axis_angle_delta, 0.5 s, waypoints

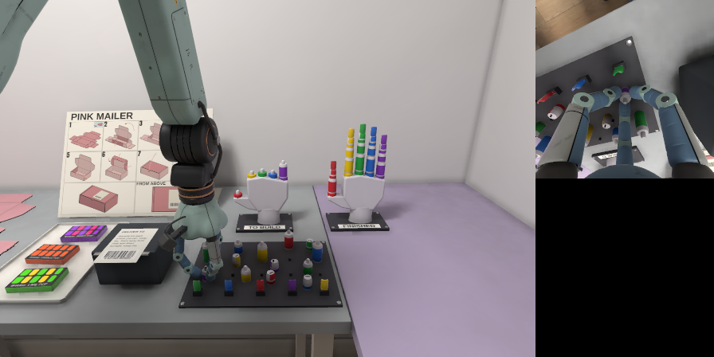R 349 87 27, 1 0 -100, 37 93 0, 14, tips 0 -14 147, 13 8 147, -14 8 147. Base. Camera -16 -276 400, 80 48 -36, 51 -86 -3

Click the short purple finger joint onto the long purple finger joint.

position: 0.1 0.0 1.1; gripper: 0.0; thumb: 0.0 0.9 -0.5; index: -1.1 -0.7 -0.6; middle: 1.1 -0.7 -0.7
base: 0.0 0.0 0.0
